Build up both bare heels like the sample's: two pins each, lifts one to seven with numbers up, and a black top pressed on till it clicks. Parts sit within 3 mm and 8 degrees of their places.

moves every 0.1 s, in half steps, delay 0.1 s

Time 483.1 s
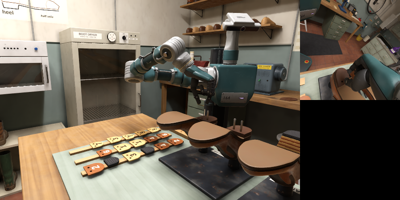C512 R547538435507600498598493482006t515532624i516561625m506544574r490541566l478539560e480517499

R476516600502500505500
R481534591504500506500e501552584
R489556581502500507500e506560581
R499576566502500505500
R508588548502500505500
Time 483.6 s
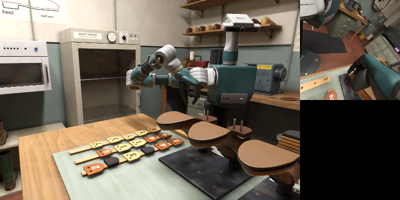C512 R542547458502600498598498482006t515532624i516561625m506544574r490541566l478539560e479530521

R510590529
R508586518
R507572511e512516536
R504556506e509512521
R502536501
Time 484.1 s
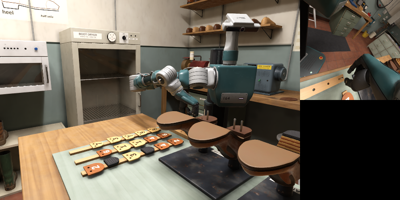C512 R544569465501600500598499482006t515532624i516561625m506544574r490541566l478539560e482537535

hold
R502502501499500502500
R502498501
hold
R503508499
